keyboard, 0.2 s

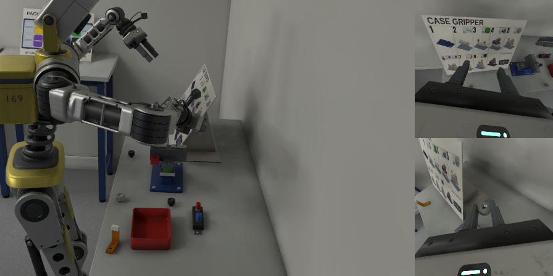R 24 621 1431, 44 54 72, 86 0 -52, 26. L -176 492 1790, 73 67 -16, -21 0 -98, 62. Base. Camera 821, 4 42 91, 100 -8 0

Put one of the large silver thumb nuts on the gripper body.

R> a37 f8 s27 q1 x9
